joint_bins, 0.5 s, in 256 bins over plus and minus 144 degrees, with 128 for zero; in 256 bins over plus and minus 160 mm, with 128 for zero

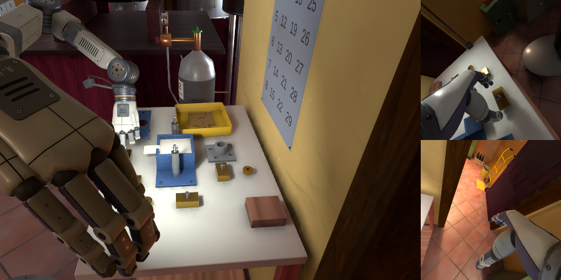R joints 97 13 -57 78 55 -106 52, 624 -35 399, 0 0 -100, 100 0 0, 96, tips 15 -12 123, 21 106 124, 4 106 125, -13 107 122, -28 104 102. L joints 69 116 -94 124 115 -52 -69, 265 440 65, -6 11 -99, -47 87 13, 69, tips 15 -5 125, 23 -88 126, 6 -89 126, -10 -40 66, -21 -39 60. Torso joints 636. Base. Camera 785 -161 598, -30 77 -56, 92 38 3

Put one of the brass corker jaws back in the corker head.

128 128 128 128 128 128 128 255 128 128 128 128 128 128 128 128 128 128 128 128 128 128 128 128 128 127 128 128 129 128 182 128 128 128 128 128 128 128 128 128 128 128 128 128 128 128 128 128 128 128
